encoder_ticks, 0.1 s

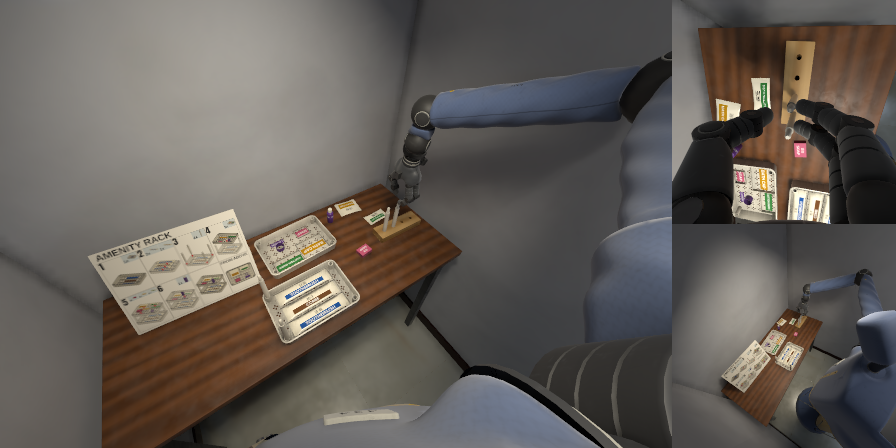R joints 103 56 -121 98 -63 -5 -64, 807 -477 210, 18 -5 -98, -95 -26 -16, 28, tips 0 -26 176, 15 24 178, -15 25 178. Torso joints 869. Base. Head -15 47. Camera 132 -31 864, 66 -18 -73, -27 -96 0
3222,2680,672,3159,1327,1993,1320,28,0,-26,176,15,24,178,-15,25,178,869,0,0,2048,1872,2578

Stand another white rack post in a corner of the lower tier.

3191,2633,674,3060,1291,2114,1279,28,0,-26,176,15,25,178,-15,25,178,869,0,0,2048,1874,2578
